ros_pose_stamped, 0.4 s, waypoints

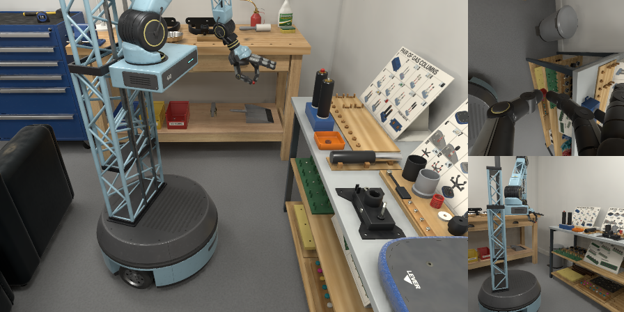R 370 460 847, 51 6 -86, 85 9 52, 4, tips 0 -18 175, 30 123 158, 0 10 178, -30 125 157. Base. Camera 738 -1130 1450, -23 80 -55, 96 28 1
pose: {position: {x: 0.3699, y: 0.4596, z: 0.8467}, orientation: {x: 0.644, y: 0.717, z: 0.202, w: 0.177}}
gripper: {position: 0.0044}
thumb: {thumb_x: 0.0000, thumb_y: -0.0177, thumb_z: 0.1750}
index: {index_x: 0.0303, index_y: 0.1235, index_z: 0.1581}
middle: {middle_x: 0.0000, middle_y: 0.0099, middle_z: 0.1777}
ring: {ring_x: -0.0303, ring_y: 0.1248, ring_z: 0.1567}
base: {forward: 0.0000, left: 0.0000, turn_left: 0.000}

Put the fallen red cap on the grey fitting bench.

pose: {position: {x: 0.3703, y: 0.4596, z: 0.8465}, orientation: {x: 0.644, y: 0.717, z: 0.202, w: 0.176}}
gripper: {position: 0.0000}
thumb: {thumb_x: 0.0000, thumb_y: -0.0153, thumb_z: 0.1741}
index: {index_x: 0.0303, index_y: 0.1259, index_z: 0.1564}
middle: {middle_x: 0.0000, middle_y: 0.0063, middle_z: 0.1763}
ring: {ring_x: -0.0303, ring_y: 0.1252, ring_z: 0.1572}
base: {forward: 0.1021, left: 0.0000, turn_left: -0.001}
